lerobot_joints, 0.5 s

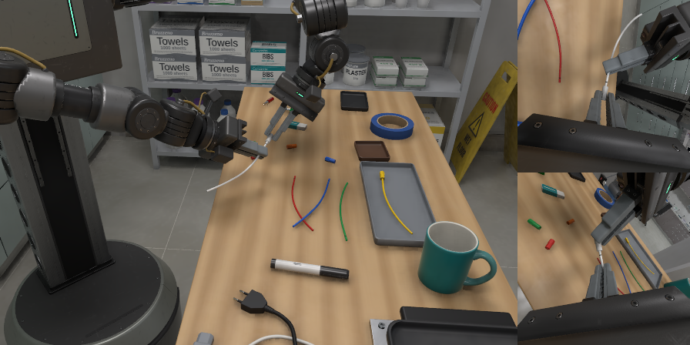R joints 86 -9 -115 78 -7 -14 -133, 540 272 85, 28 82 -50, 71 17 68, 3. L joints 103 45 -117 81 -69 45 -105, 521 326 106, -26 -48 -84, -72 -48 50, 10. Torso joints 698. Camera 1194 -294 587, -64 55 -54, 65 76 0
{"right_j1.pos": 85.9, "right_j2.pos": -8.5, "right_j3.pos": -114.5, "right_j4.pos": 78.0, "right_j5.pos": -6.8, "right_j6.pos": -13.6, "right_j7.pos": -133.0, "right_grip.pos": 3, "left_j1.pos": 102.9, "left_j2.pos": 45.4, "left_j3.pos": -116.9, "left_j4.pos": 80.7, "left_j5.pos": -68.6, "left_j6.pos": 44.5, "left_j7.pos": -105.0, "left_grip.pos": 9, "t1.pos": 697.6}

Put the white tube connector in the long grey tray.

{"right_j1.pos": 85.9, "right_j2.pos": -8.6, "right_j3.pos": -114.5, "right_j4.pos": 78.0, "right_j5.pos": -6.6, "right_j6.pos": -13.4, "right_j7.pos": -133.0, "right_grip.pos": 0, "left_j1.pos": 101.9, "left_j2.pos": 44.3, "left_j3.pos": -115.9, "left_j4.pos": 80.5, "left_j5.pos": -67.7, "left_j6.pos": 44.0, "left_j7.pos": -103.6, "left_grip.pos": 0, "t1.pos": 697.6}
